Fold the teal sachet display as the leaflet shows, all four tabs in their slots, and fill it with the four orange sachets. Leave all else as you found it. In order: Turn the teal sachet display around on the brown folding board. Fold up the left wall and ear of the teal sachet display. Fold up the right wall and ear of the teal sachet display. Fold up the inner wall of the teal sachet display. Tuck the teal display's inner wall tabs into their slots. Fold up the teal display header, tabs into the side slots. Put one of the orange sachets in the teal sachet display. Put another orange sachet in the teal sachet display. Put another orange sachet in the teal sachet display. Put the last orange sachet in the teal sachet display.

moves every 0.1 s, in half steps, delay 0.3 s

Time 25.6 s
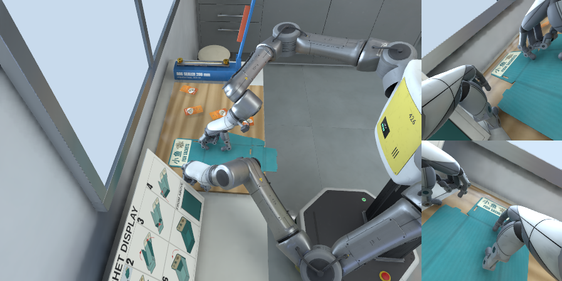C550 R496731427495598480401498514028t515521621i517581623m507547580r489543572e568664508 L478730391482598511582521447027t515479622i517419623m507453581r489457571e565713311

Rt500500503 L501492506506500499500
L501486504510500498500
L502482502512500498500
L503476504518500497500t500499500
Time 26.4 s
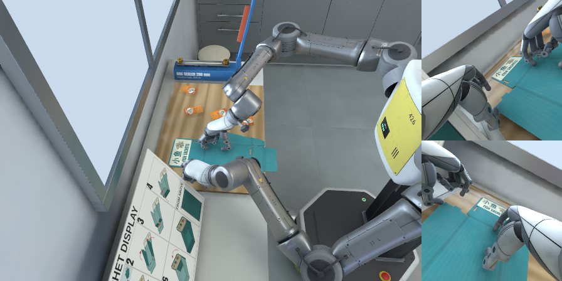C550 R496731427495598480401498514028t515521622i517581623m507547580r489543572e568664508 L478728393483597518583524449029t515481622i517419623m507453581r489457571e566714311

L506462521533498494500t501497499
L505466532535496492500t501496499
L505470540537492490500
L504478548534488486500
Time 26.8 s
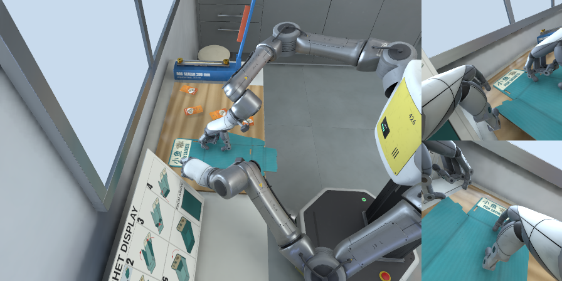C550 R496730427495598480401498514027t515521622i517581623m507547580r489543572e568664508 L479720395486591539583532454029t514482623i517419623m507453581r489457571e568716310

L505488554527484479500t500497501
L506498556516484473500
L504508558505486469500
Rt500499502 L503518554499488470500
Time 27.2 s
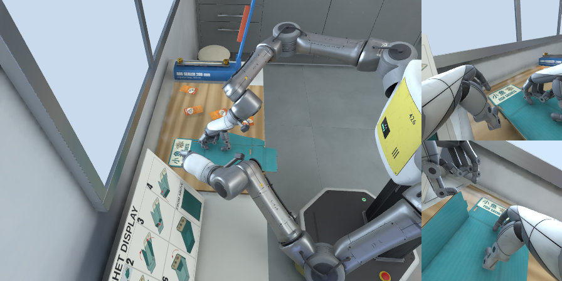C550 R496730428495598480401498514027t515521622i517581623m507547580r489543572e568664508 L480714403490580559587535467027t515479621i517419623m507453581r489457571e569720315

L504526548495490470500t500500501
L503530538493492471500t500501500
L501530530493496473500
L501528520495502481500t500502500
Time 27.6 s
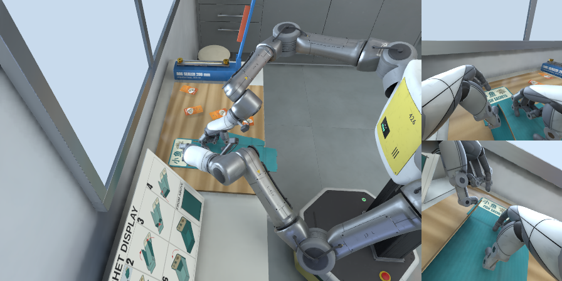C550 R496730428495598480401498514027t515521622i517581623m507547580r489543572e568664508 L481715414500577564596519477025t515478622i517419623m507453581r489457571e567721327

L502526512496506487500t500502500
L501516504
Lt499503501
Lt499504502
